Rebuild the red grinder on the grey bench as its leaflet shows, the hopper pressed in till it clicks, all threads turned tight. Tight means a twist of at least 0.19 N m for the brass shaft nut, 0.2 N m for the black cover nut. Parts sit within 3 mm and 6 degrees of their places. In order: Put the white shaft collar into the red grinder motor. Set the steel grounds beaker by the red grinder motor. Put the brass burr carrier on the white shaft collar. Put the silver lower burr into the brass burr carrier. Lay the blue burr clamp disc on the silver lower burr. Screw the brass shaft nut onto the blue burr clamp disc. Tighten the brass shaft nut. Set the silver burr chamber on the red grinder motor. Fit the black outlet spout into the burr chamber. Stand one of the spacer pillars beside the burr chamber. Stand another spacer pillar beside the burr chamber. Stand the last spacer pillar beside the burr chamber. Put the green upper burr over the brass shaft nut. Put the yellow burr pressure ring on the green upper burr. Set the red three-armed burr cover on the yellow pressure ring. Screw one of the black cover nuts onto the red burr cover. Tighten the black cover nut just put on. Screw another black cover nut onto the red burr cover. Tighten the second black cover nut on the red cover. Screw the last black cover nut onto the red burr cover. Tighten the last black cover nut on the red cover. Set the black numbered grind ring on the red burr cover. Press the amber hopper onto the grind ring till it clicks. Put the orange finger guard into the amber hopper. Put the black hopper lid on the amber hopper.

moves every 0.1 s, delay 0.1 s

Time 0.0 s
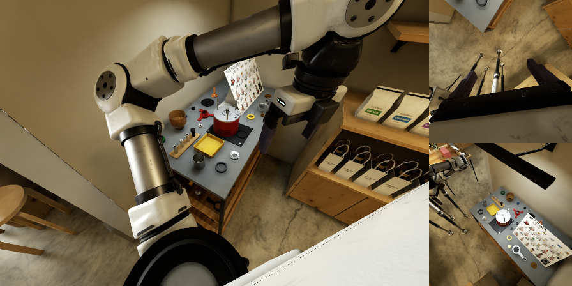C546 R545561307501600501593499537110e462538318 E478547

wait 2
B501497501
B501494502
B502491503
B502489504
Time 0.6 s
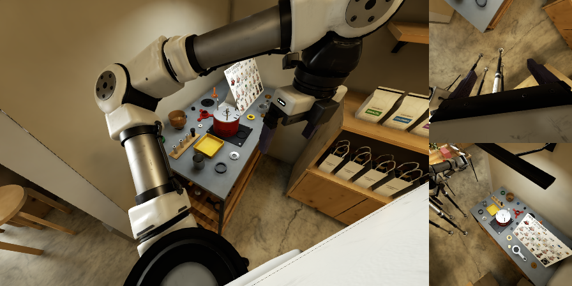C546 R545561307501600501593499537110e462538318 E478547

B503487505
B503484505
B504481506
B504478507
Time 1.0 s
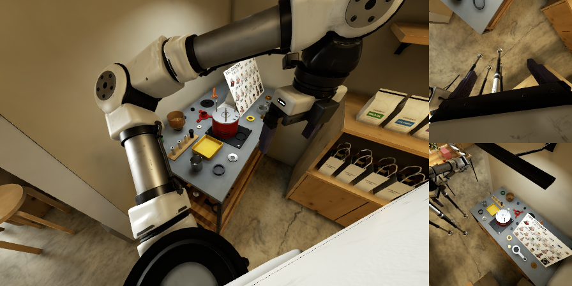C546 R545561307501600501593499537110e462538318 E478547

B505476508
B506474509
B506471510
B506469511
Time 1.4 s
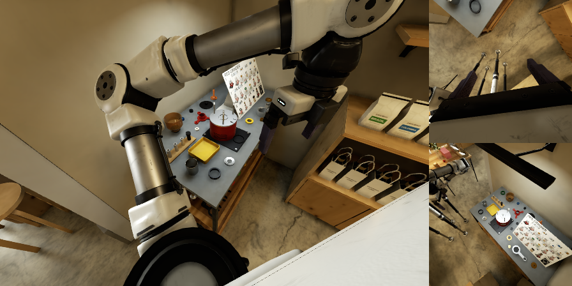C546 R545561307501600501593499537110e463538318 E478547

B507467511
B508466511
B508464512
B508462513
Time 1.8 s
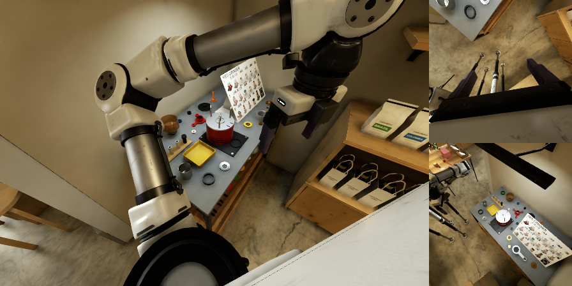C546 R545561307501600501593499537110e463538318 E478547

B508460514
B509459514
B509457514
B509456515
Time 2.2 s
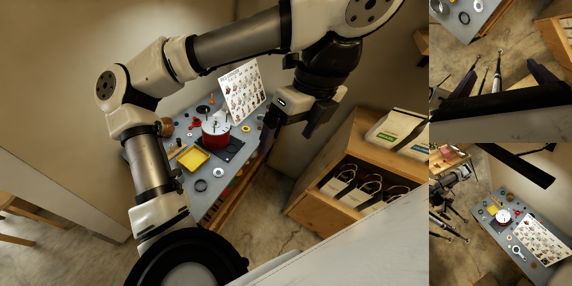C546 R545561307501600501593499537110e463538318 E478547

B509455515
B510455516
B510454516
B510454516
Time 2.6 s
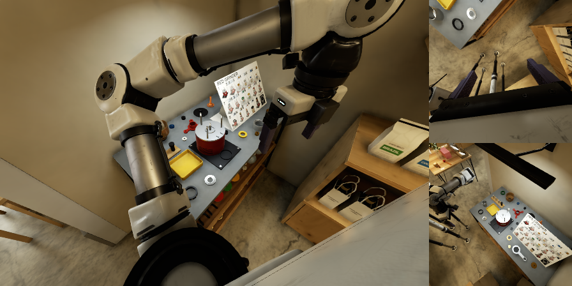C546 R545561307501600501593499537110e462538318 E478547

B510453515
B510453516
B510453516
B510454516
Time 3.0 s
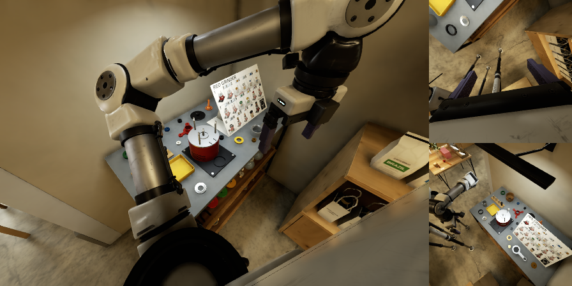C546 R545561307501600501593499537110e461538317 E478547

B510454516
B510454516
B510454515
B510455515
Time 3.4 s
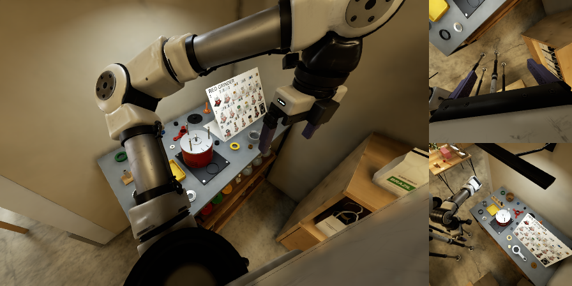C546 R545561307501600501593499537110e461538317 E478547

B510457515
B509458514
B508459513
B508460513
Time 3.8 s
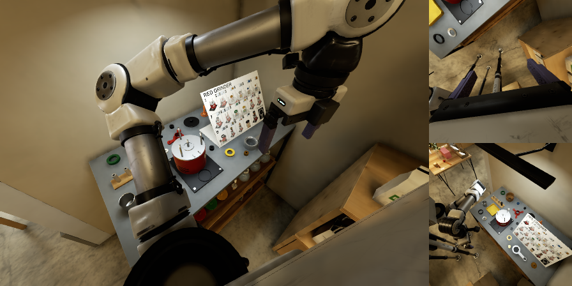C546 R545561307501600501593499537110e461538317 E478547

B508462513
B508464513
B508466512
B507468511
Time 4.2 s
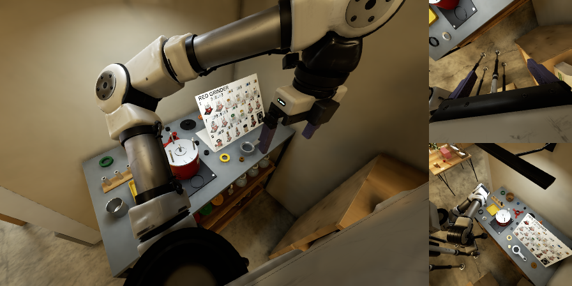C546 R545561307501600501593499537110e462538318 E478547

B506470510
B506472510
B506474509
B505476508
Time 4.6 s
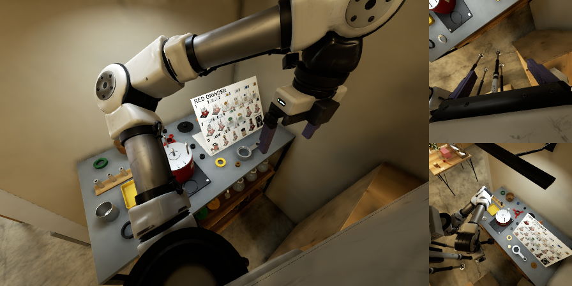C546 R545561307501600501593499537110e462538318 E478547

B504478507
B503481506
B503484505
B503487505
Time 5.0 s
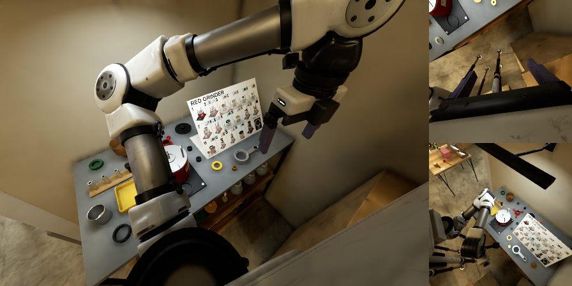C546 R545561307501600501593499537110e462538318 E478547

B503490504
B502492503
B501495501
hold
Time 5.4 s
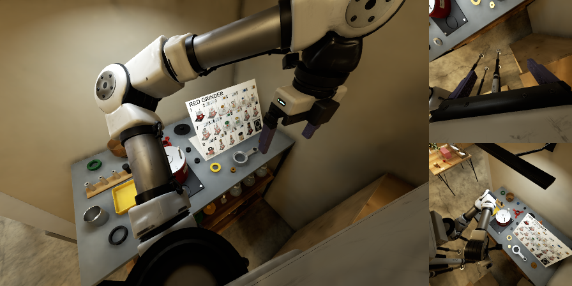C546 R545561307501600501593499537110e462538318 E478547

hold
hold
hold
hold
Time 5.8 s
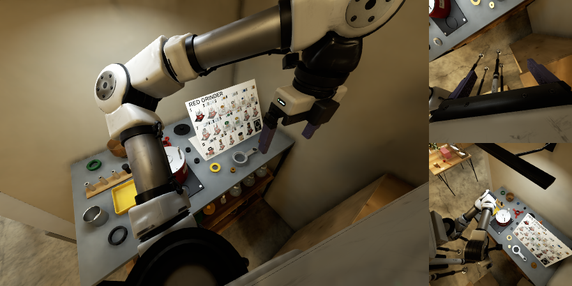C546 R545561307501600501593499537110e462538318 E478547

E506499
E527497
E557493
E583490
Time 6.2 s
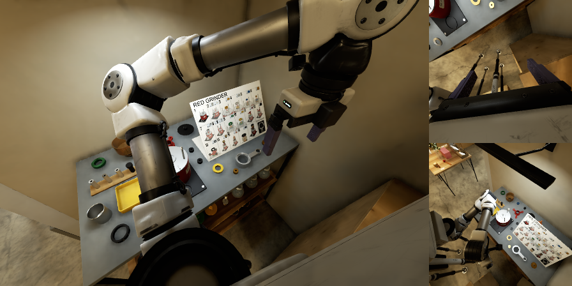C545 R552561303501600501596499529110e471538322 E484546

E590488
E574490
hold
hold
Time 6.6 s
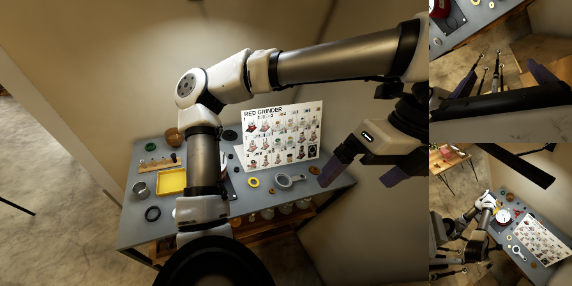C543 R573562284501600500600499496110e502539327 E502544

hold
hold
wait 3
R496502504500500500460
R491504510500500500460
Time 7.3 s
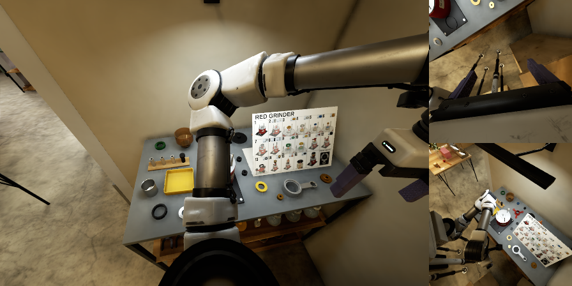C543 R574562282501600500600499494110e505539327 E504544

R483508520500501500460e472508502
R476512530e456506498
R468515539500501500500e442506492
R463518544500501500460e435505485
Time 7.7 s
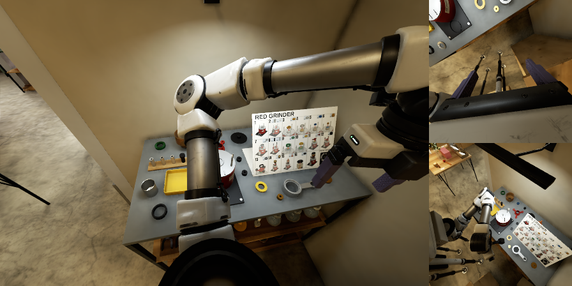C543 R566567292501600500600499493090e487543327 E504544

R460519546500501500460e435504479
R460519547500502500500e442509478
R460519547e449509476
R460519548500501501500e454502472
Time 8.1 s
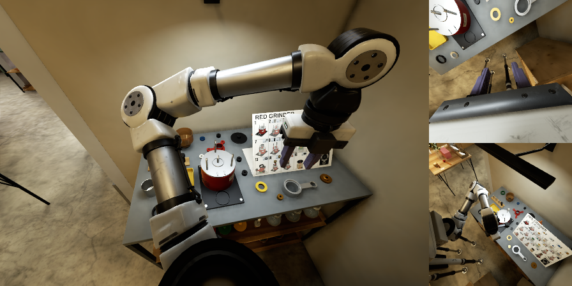C543 R550575312501600500600499490043e462547318 E504544

R460519548500501501500e462504475
R460519547501502500500e468504476
R461520547e474509481
R461519547501501500500e479511485
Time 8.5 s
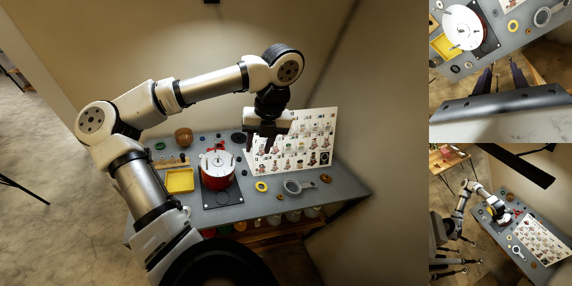C543 R535582329501600500599499489043e450548310 E504544

R460519548500501501500e484505486
R460519548500502501500e488504489
R461519548e491511495
R461520548501501500500e494516500
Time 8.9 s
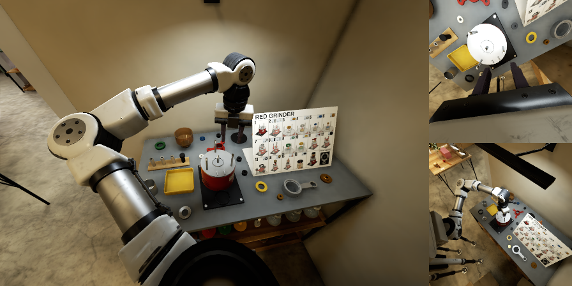C543 R518590349500600499599500487043e442551304 E504544

R461520548501501500500
R461519548501502501500
R462519548501502501500
R464523545
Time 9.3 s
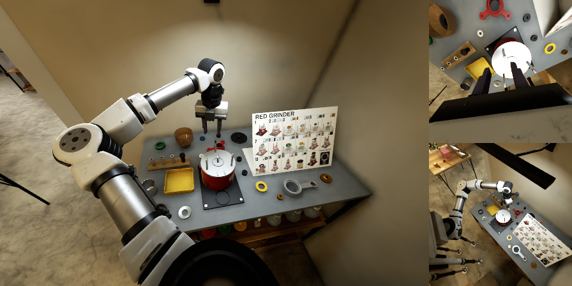C543 R499599372500600499599500484043e441559305 E504544

R474535532
R487547518501501500500
R496550509
R499547504
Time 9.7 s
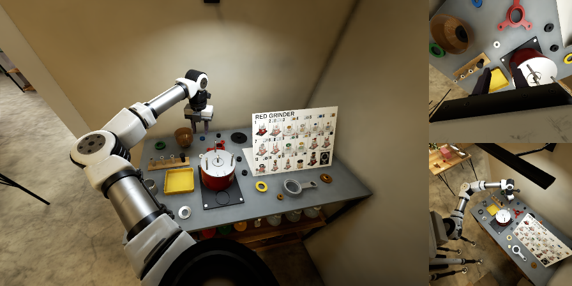C543 R489612383501600500599499483043e441566307 E504544

R500544502
R499544501
R500543501
R500540500500500501500
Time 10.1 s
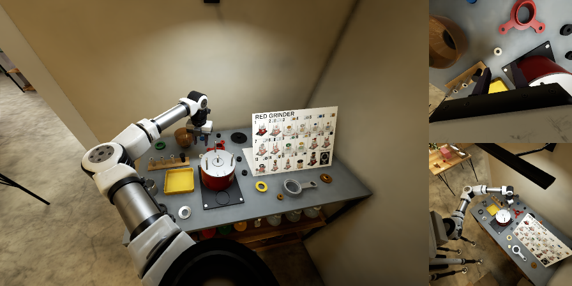C543 R488632384500600500599500483043e441575308 E504544

R500530500
R500520500
R500511500
R500505500
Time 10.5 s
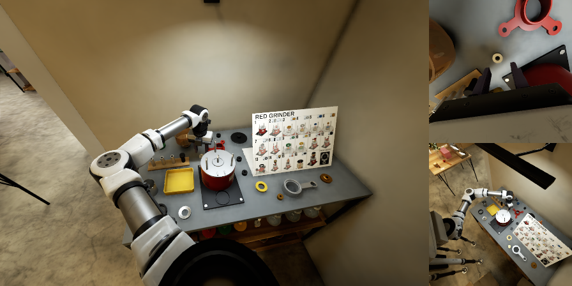C543 R488646384500600500599500483043e441582308 E504544

R500502500
hold
hold
hold
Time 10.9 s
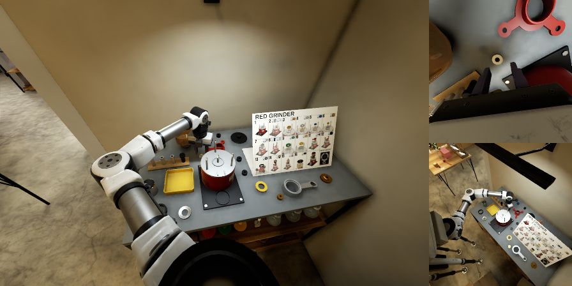C543 R488647385500600500599500483043e441582308 E504544

hold
R499503502
R499507505
R498514506
R498519506
R499517504
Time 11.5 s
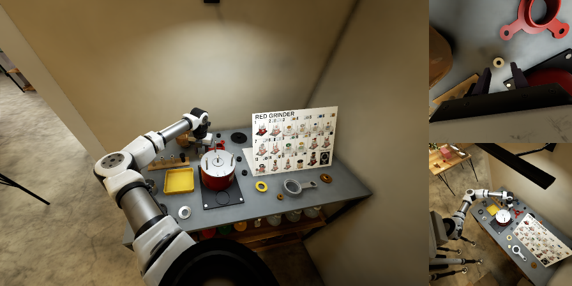C543 R487651386500600500599500483043e442585309 E504544

R500512502
R500506500
hold
hold
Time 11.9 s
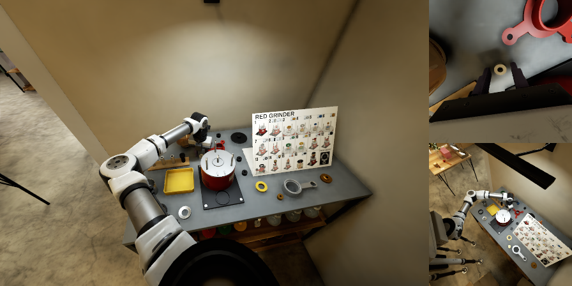C543 R488655387500600500599500483043e443587310 E504544

hold
R500500500500500500471
hold
hold
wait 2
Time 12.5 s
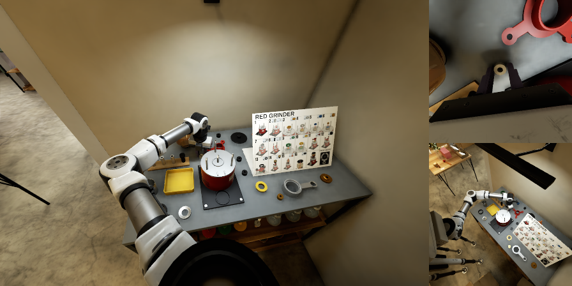C543 R488655387500600500599500483024e443587310 E504544

hold
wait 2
R500494500
R500486500
R500473500
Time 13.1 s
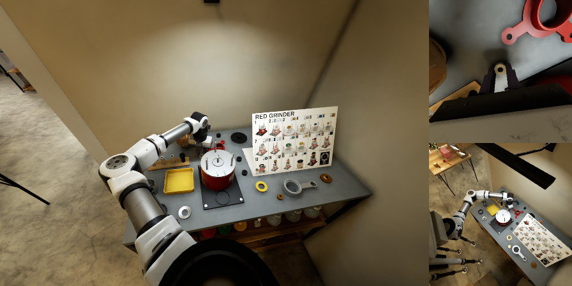C543 R488653387500600500599500483023e443585309 E504544

R500462500
R502449498
R503441496500499500500e499474499
R504438493500497500500
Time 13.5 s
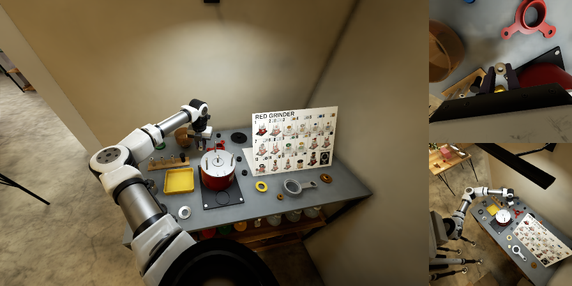C543 R488636386499600500599501483023e442578309 E504544

R506439490499496500500
R510440484499495500500
R515444478500494500500
R519457470500491500500
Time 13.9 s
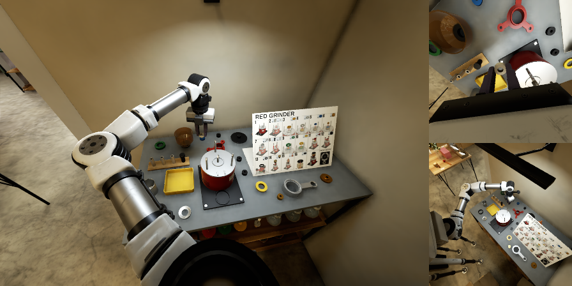C543 R492607379499600501600501491023e441562306 E504544

R523471464499489499500
R524485462499489499500
R523494463499489500500
R522500466499490500500
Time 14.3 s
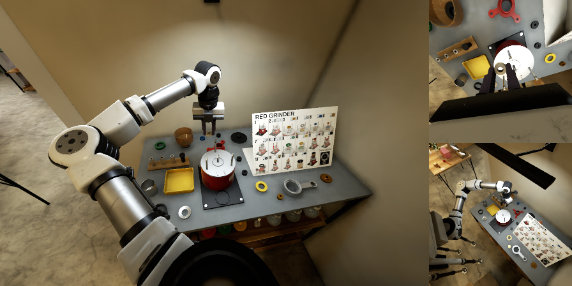C543 R502598364499600500600501506023e439556302 E504544

R520503469499491500500
R515505476500493500500
R510506484500495499500
R505505492
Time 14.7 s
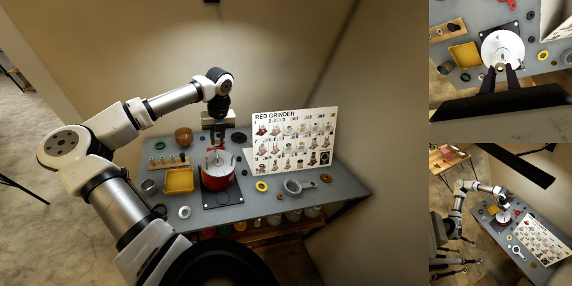C543 R508600354499600500599501516023e438555300 E504544

R502504497
R500503500
hold
hold
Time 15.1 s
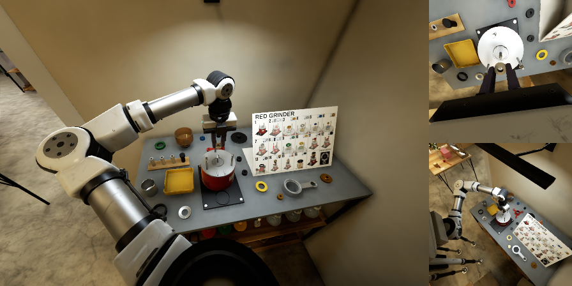C543 R509601353500600500598500517023e437556300 E504544

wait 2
R500505500
R500512500
R501520501
R501525502
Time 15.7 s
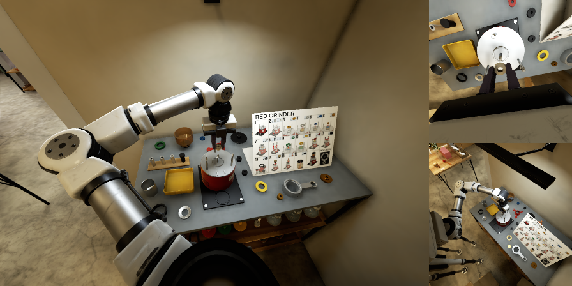C543 R509606353500600500598500517023e437558300 E504544

R500522501
R500515500
R500507500
R500503500
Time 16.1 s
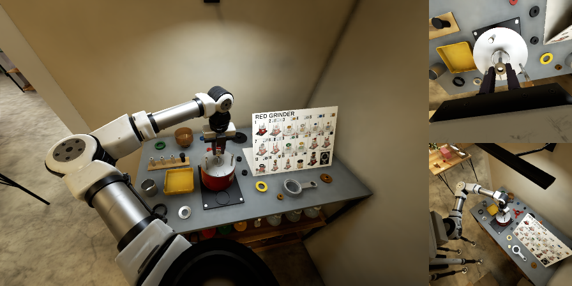C543 R509613354500600500598500517023e437562301 E504544

hold
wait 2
R500501500
R500504500
R500505500
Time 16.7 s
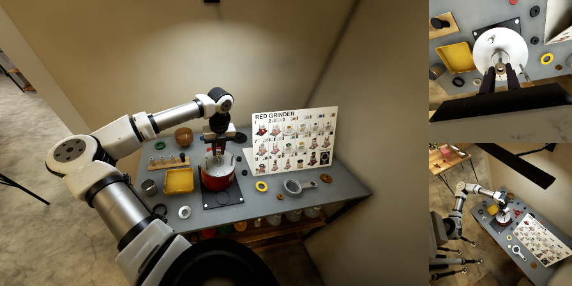C543 R509613354500600500598500517023e436562301 E504544

R500505500
R500504500
R500504500
R500503500
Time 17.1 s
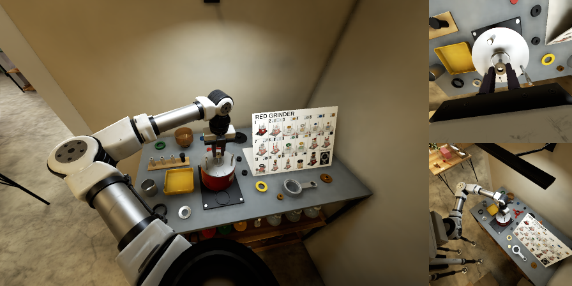C543 R509615354500600500598500517023e436563301 E504544

hold
hold
hold
R500503500
R500507500
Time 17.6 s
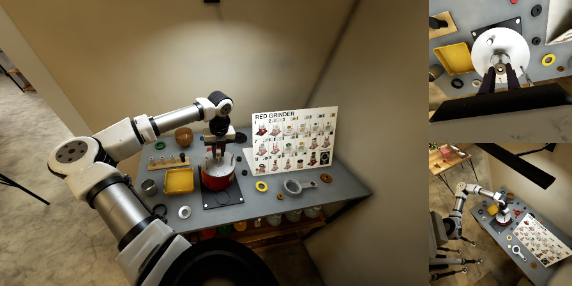C543 R509616354500600500598500517023e436563301 E504544

R500514500
R500518500
R500517500
R500513500
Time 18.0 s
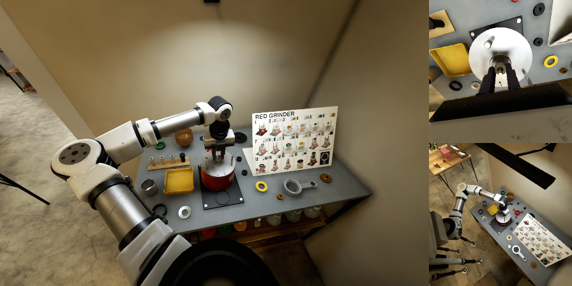C543 R509622354500600500598500518023e436567301 E504544

R500508500
R500505500
hold
hold
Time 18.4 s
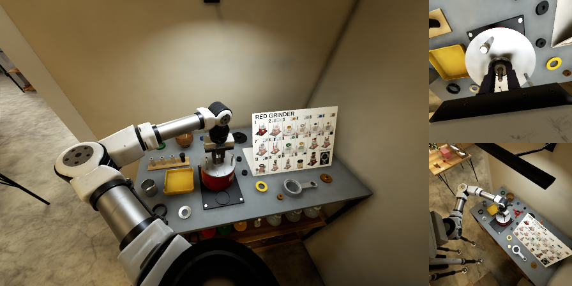C543 R509625354500600500598500517023e436568301 E504544

R500501500500500500540
R500501500500500500540
R500501500500500500540
R500501500500500500540
R500501500500500500540
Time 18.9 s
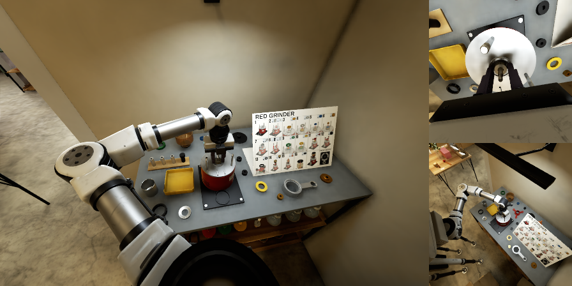C543 R509625354500600500598500517044e436568301 E504544

R500501500500500500529
hold
hold
hold
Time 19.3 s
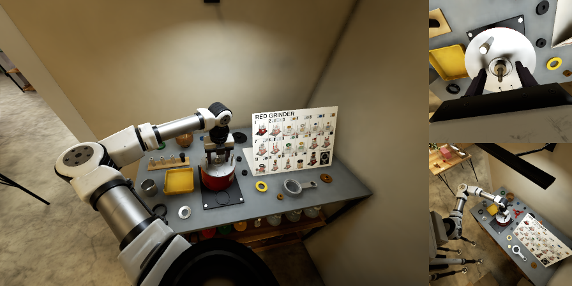C543 R509625354500600500598500517073e436568301 E504544

hold
R500497500
R500491500
R499480500
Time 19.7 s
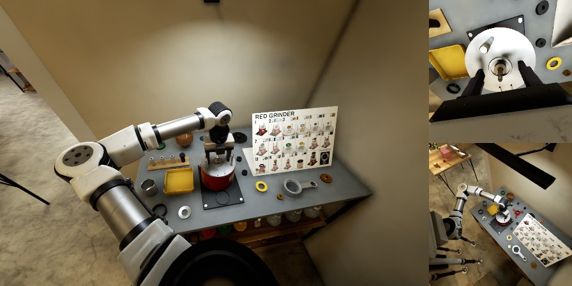C543 R509624354500600500598500517073e436567301 E504544

R499468500
R496457500
R493451498
R484455496
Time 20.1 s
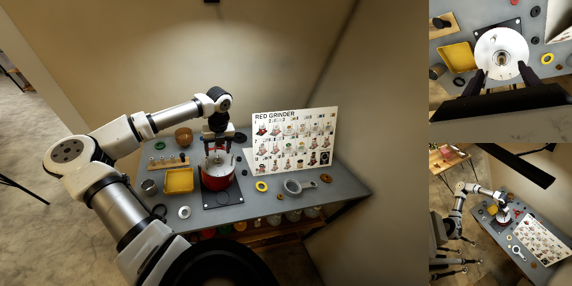C543 R507607353500600500598500517073e436559299 E504544

R472465492
R459483489
R451505487
R447521486
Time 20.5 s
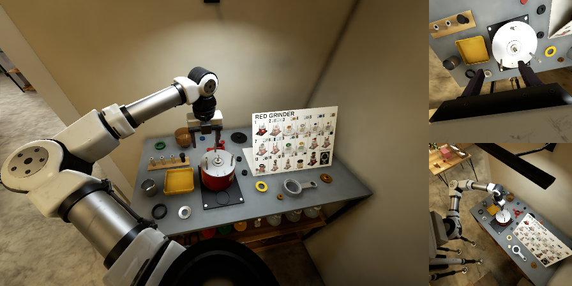C543 R492599349500600500598500517073e428558287 E504544

R445527485500499500500
R444527484
R444526484
R445526485
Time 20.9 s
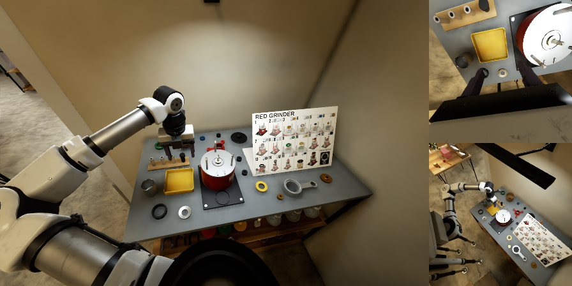C543 R471609343500600501598499518073e421565272 E504544

R445526485
R449525486
R454523487
R461523489
